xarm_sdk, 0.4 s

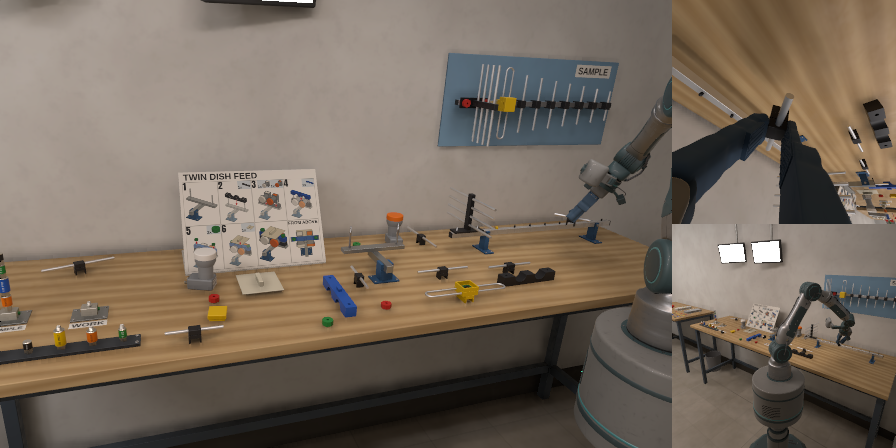R 435 -372 153, 47 18 -86, -30 95 3, 20. Base. Camera -206 1275 631, 69 -64 -33, -66 -75 5
arm.set_servo_cartesian([434.9, -372.4, 152.5, 177.8, 30.4, -163.9])
arm.set_gripper_position(191)
base.move(0.0, 0.0, 0.0)

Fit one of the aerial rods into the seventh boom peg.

arm.set_servo_cartesian([429.4, -475.5, 150.8, 177.8, 30.4, -179.6])
arm.set_gripper_position(101)
base.move(-0.1, -0.1, 0.0)
